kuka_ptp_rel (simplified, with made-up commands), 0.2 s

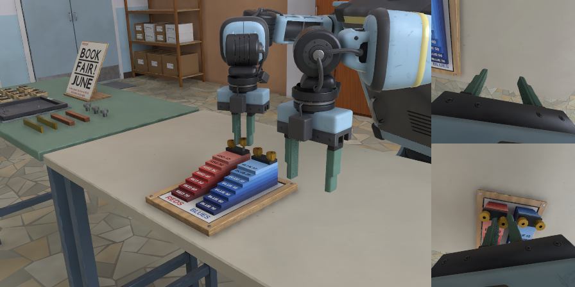R joints 122 4 -99 66 -81 86 -162, 569 2 105, 0 -1 -100, -68 73 -1, 20. L joints 124 42 -98 75 97 -90 52, 600 311 136, 0 -1 -100, -33 94 -1, 66. Torso joints 424. Base. Camera 994 852 434, -36 -87 -33, -92 40 -5

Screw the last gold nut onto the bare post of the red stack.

R: PTP_REL {A1 -0.22, A2 0.02, A3 -0.10, A4 0.10, A5 -0.15, A6 -0.22, A7 0.08}
R: GRIP(0.0)
